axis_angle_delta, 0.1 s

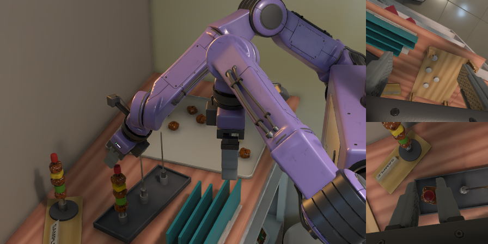R 629 -54 216, 49 -25 -84, -46 -89 0, 27. L 342 165 402, 0 0 -100, 0 100 0, 94. Base. Camera 313 1070 1089, 11 -82 -56, -99 -11 -3

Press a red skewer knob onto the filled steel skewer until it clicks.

right position: 0.0 0.0 0.1; rotation: 0.33 0.78 -0.54 0.1
left position: 0.0 0.0 0.0
base: 0.0 0.0 0.0
